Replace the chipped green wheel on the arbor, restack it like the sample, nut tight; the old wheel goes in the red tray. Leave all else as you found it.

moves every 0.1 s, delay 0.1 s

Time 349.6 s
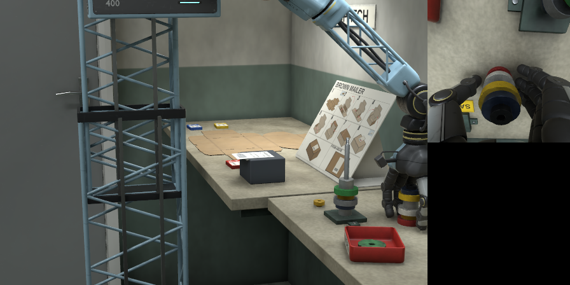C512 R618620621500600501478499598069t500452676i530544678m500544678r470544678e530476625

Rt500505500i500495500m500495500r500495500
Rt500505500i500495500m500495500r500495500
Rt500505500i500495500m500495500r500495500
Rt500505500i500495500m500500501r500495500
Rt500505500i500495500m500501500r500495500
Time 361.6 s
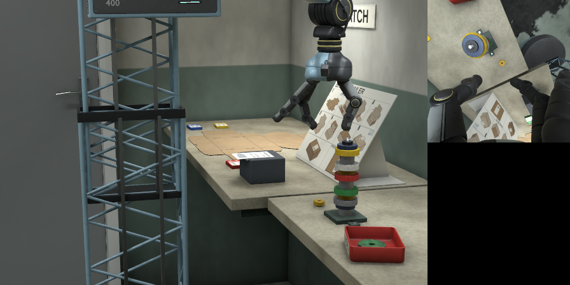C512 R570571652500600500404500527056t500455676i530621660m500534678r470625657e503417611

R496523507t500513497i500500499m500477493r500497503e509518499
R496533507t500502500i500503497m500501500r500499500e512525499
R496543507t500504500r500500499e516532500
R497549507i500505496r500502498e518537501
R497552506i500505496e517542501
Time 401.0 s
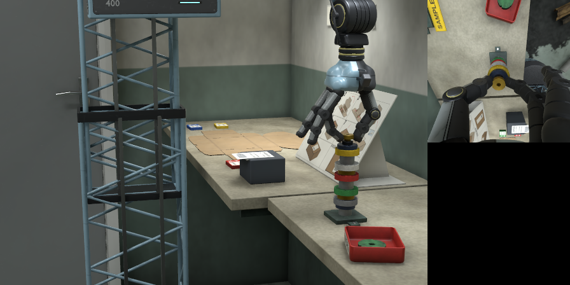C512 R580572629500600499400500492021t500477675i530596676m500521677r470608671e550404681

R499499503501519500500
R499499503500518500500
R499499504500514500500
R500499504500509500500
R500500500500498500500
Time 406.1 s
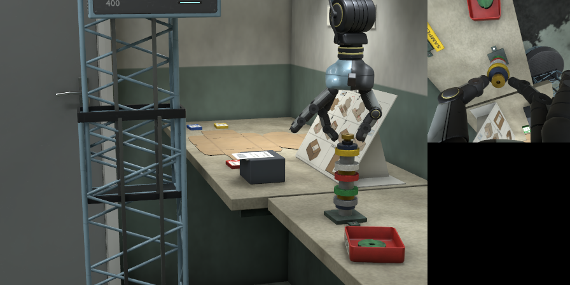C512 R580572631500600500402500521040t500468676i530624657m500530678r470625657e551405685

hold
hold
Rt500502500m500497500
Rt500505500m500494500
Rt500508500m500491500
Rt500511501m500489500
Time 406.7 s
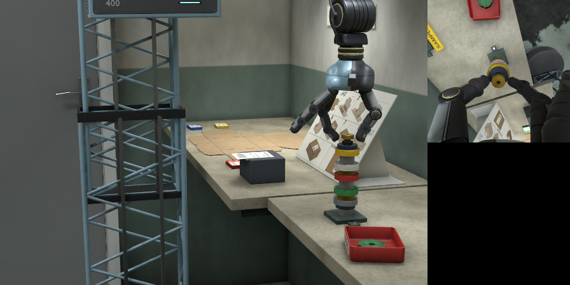C512 R580572631500600500402500521033t500470675i530624657m500527678r470625657e551405685

Rt500504499i500499500m500492498r500499501
Rt500515495i500495504m500476490r500495504
R499500500t500526487i500493506m500460477r500493506
Rt500532484i500492506m500454472r500493506
R499499499500501500500t500531485i500492506m500455473r500492506
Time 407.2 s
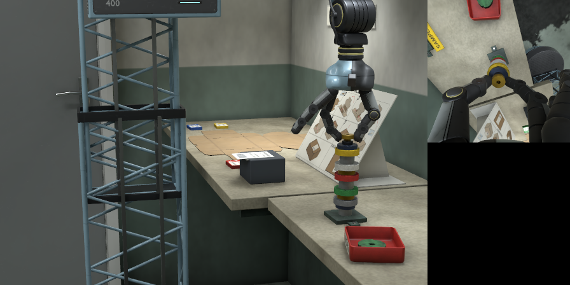C512 R580572631500600500402500521023t500475676i530620660m500521678r470621660e552405685

R499499499500505500500t500532485i500492506m500453473r500492506
R499499499500509500500i500492505r500492506
R499498499500512500500i500492505r500492505
R499499500500512500500i500492505r500492505
R499499500500511500500i500492505r500494504
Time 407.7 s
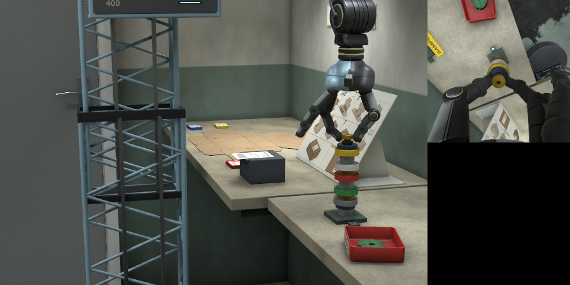C512 R580572631500600500405500532022t500476675i530608669m500521677r470610669e552406686

R499499500500510500500i500492505r500493504
R499499500500510500500i500493504r500495503
R499499500500509500500r500498501
R499499500500506500500r500498501
R499499500500504500500
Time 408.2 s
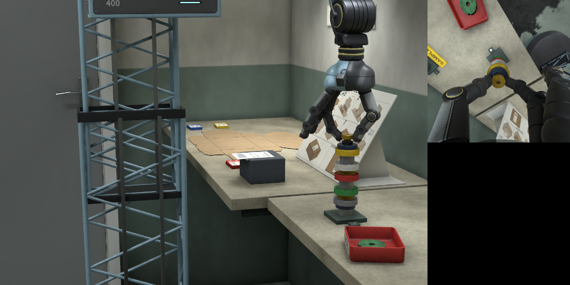C512 R580572631500600501412500548022t500476675i530598675m500521677r470601674e553407689

R499500500500499500500
hold
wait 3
Rt500522491m500468485
Rt500505499m500492498
Rt500499500m500500501
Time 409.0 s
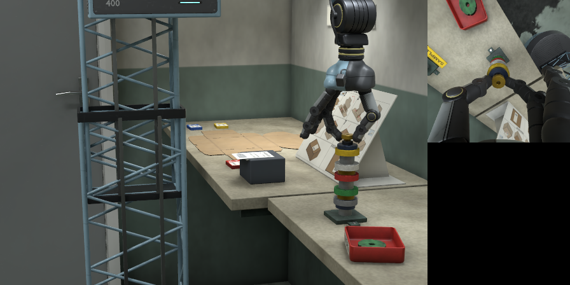C512 R580572631500600501412499547024t500475676i530597676m500522678r470600675e553407689

Rm500501500
Rt500500499
R500500500500501500500t500500499m500500499
Rt500497499m500503499
Rt500492500i500511494m500509500r500510494
Rt500487500i500516490m500513500r500515491
Rt500487501i500516490m500513501r500519487
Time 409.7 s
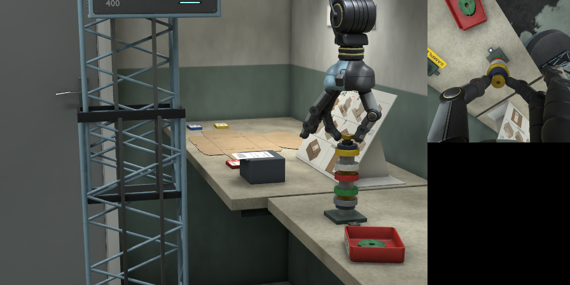C512 R580572631500600501413499548032t500470675i530599675m500526677r470601674e553407689

Rt500490500i500515489m500510500r500515489
Rt500495500i500513490r500509492
Ri500510492m500503500r500508493
Rr500505496
Rr500505496
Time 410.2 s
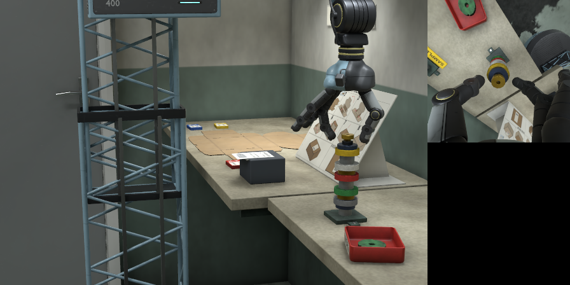C512 R580572631500600501413499549059t500458675i530622659m500540678r470620661e553407689

hold
Ri500501499
hold
Rr500502498
hold
R499497500
R499491500
R499483500
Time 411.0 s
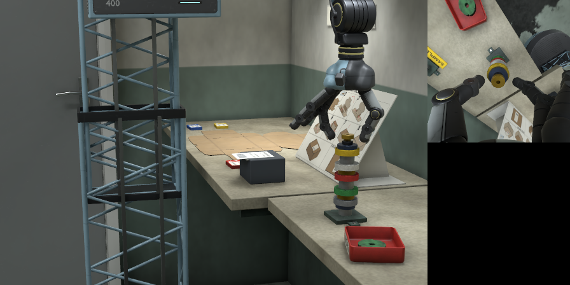C512 R580572631500600501413499549059t500458675i530624657m500540678r470623659e553407689

R498473501
R494467504
R487467508
R479470512
R471474516
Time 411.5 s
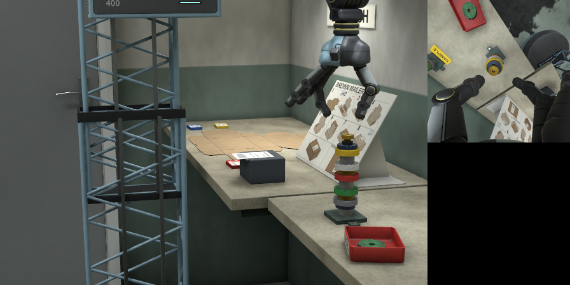C512 R574555634500600500413500549059t500458675i530625657m500540678r470623659e546392694

R467477520
R468481520
R473484516
R481489511
R488493507
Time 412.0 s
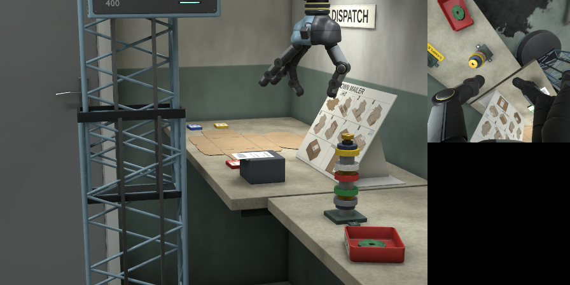C512 R560546642500600500413500549059t500458675i530625657m500540678r470623659e538379698

R494497503
hold
hold
hold
hold
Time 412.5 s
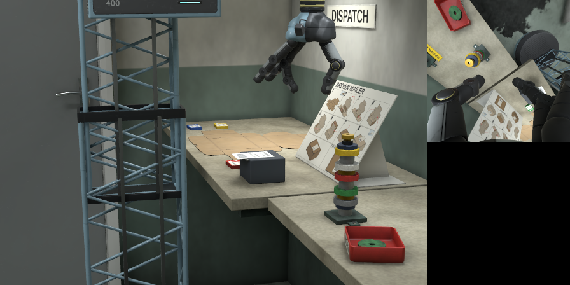C512 R558545644500600501413499549059t500458675i530625657m500540678r470623659e536377699

hold
R500500501
R501500501
hold
hold
hold
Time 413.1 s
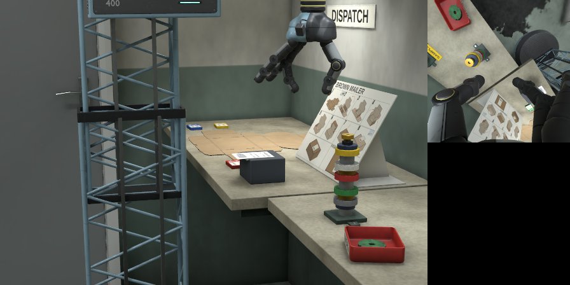C512 R559545644500600501413499549059t500458675i530625657m500540678r470623659e536377699

hold
hold
hold
hold
hold
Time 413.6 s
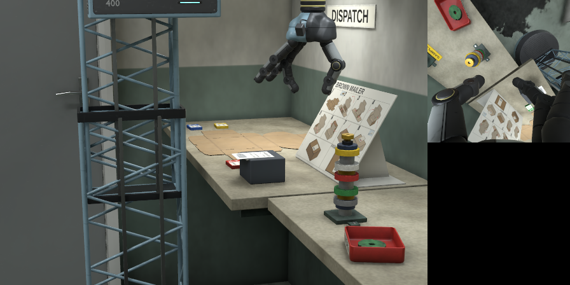C512 R559545644500600501413499549059t500458675i530625657m500540678r470623659e536377699

hold
hold
hold
hold
hold
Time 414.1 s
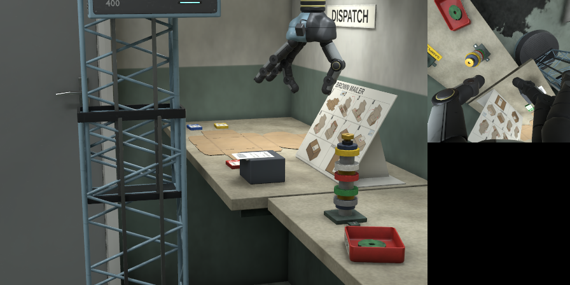C512 R559545644500600501413499549059t500458675i530625657m500540678r470623659e536377699

done
